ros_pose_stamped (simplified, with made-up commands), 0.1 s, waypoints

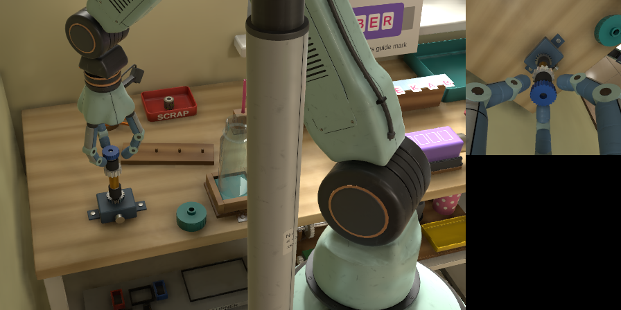R 415 187 158, 0 0 -100, -100 6 0, 36, tips 0 -26 147, 22 13 147, -23 13 147. Base. Camera -378 503 889, 60 -45 -66, -56 -83 5
pose: {position: {x: 0.4155, y: 0.1867, z: 0.1577}, orientation: {x: -0.687, y: 0.727, z: -0.002, w: 0.001}}
gripper: {position: 0.0359}
thumb: {thumb_x: 0.0000, thumb_y: -0.0257, thumb_z: 0.1465}
index: {index_x: 0.0224, index_y: 0.0134, index_z: 0.1470}
middle: {middle_x: -0.0227, middle_y: 0.0128, middle_z: 0.1469}
base: {forward: 0.0000, left: 0.0000, turn_left: 0.000}

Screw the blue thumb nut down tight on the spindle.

pose: {position: {x: 0.4159, y: 0.1868, z: 0.1576}, orientation: {x: -0.686, y: 0.728, z: -0.002, w: 0.001}}
gripper: {position: 0.0248}
thumb: {thumb_x: 0.0000, thumb_y: -0.0208, thumb_z: 0.1465}
index: {index_x: 0.0174, index_y: 0.0104, index_z: 0.1470}
middle: {middle_x: -0.0177, middle_y: 0.0099, middle_z: 0.1469}
base: {forward: 0.0002, left: 0.0000, turn_left: 0.000}
